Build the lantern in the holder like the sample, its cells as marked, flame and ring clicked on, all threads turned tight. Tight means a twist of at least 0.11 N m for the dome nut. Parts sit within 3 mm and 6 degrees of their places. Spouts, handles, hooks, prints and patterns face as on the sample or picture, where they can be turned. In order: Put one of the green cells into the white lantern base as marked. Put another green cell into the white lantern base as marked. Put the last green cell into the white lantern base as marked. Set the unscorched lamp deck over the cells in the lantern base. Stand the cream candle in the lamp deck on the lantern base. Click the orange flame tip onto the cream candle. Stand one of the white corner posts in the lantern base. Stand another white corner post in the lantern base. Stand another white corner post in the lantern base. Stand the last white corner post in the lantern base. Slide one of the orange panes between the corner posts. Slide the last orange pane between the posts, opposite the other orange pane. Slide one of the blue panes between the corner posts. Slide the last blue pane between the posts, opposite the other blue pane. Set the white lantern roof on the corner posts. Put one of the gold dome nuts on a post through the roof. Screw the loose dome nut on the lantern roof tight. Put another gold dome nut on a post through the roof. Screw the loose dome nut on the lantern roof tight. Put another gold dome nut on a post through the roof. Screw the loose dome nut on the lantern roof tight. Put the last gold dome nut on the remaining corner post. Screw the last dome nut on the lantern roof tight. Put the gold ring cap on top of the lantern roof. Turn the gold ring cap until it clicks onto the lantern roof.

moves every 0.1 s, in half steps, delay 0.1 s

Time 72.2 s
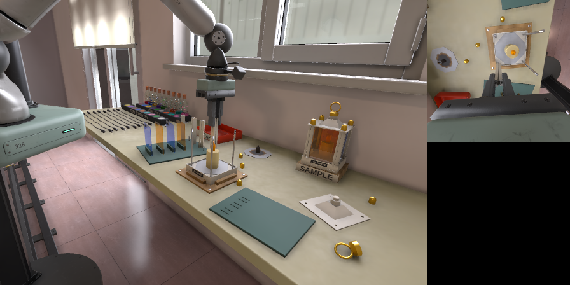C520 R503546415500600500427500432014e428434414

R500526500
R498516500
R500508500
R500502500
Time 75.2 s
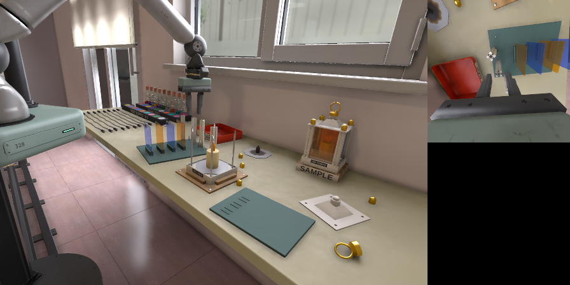C520 R484547461500600500413500450030e415435437

hold
R500514500502496500500
R500530500502492500500
R500536500500494500500
R500534500
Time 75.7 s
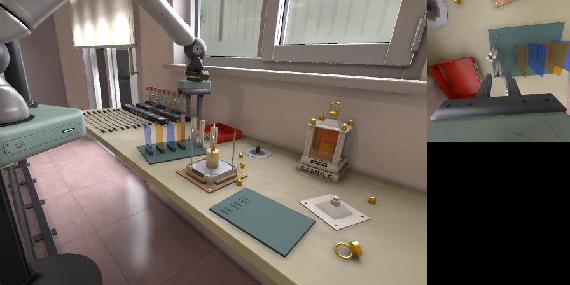C520 R484550461500600500415500448030e417436437

R500526500
R500516500
hold
hold
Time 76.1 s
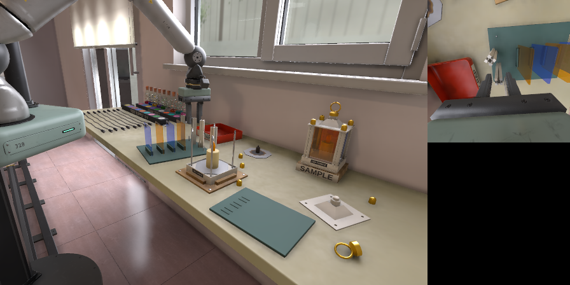C520 R484556461500600500415500447030e419439438

R502500500500500500470
hold
R500500500
hold
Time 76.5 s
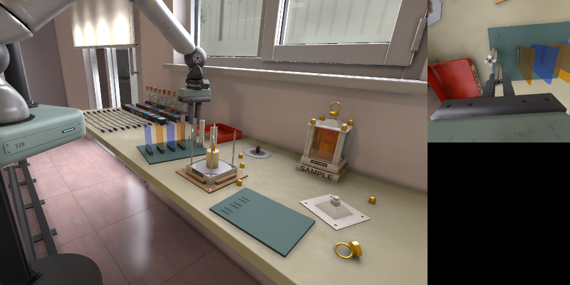C520 R484556461500600500415500447015e419439438

hold
hold
R500484500
R500462500
R500434500
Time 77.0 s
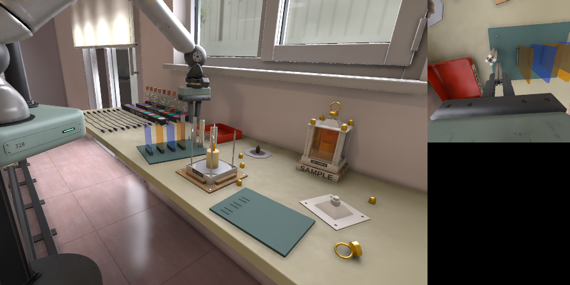C520 R484553461500600500415500447015e418438438

R500412500
R499406494
R502412484
R502430461500496500500
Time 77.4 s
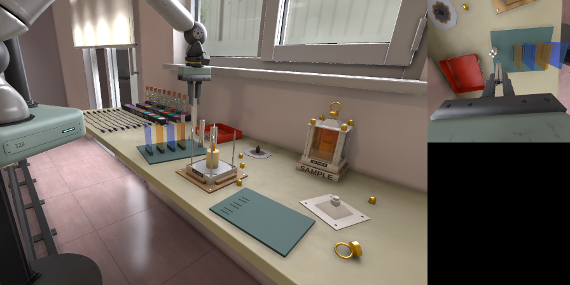C520 R484535460500600500415500447015e412430433

R503448439500494500500
R504466419500492502500
R506478404498490502500e492480461
R507484398500490500500
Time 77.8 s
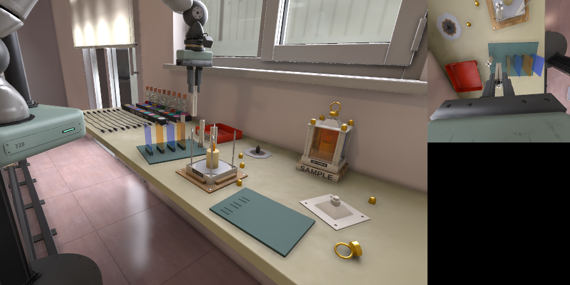C520 R485524445500600500418500443015e409423424

R505482400500492500500
R505482398500492500500
R505484398498490500500
R507482398498490500500
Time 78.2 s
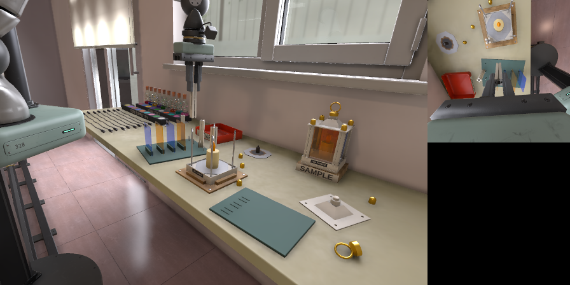C520 R486521423500600501422500437015e407419415

R506484402500492500500
R504498420500494500500
R504510443500494500500
R504510471
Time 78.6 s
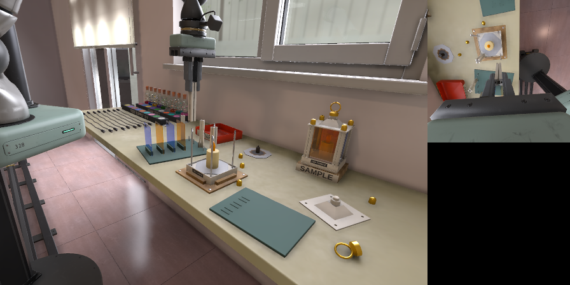C520 R487519403500600501426500432015e408417407

R500504490
hold
hold
R500506500
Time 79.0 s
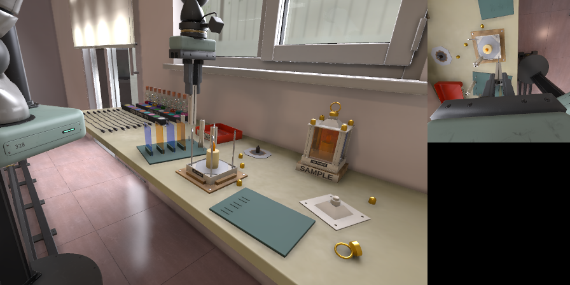C520 R488520401500600500427500432015e408418406

R500512502
R500516502
R500516500
R500512500
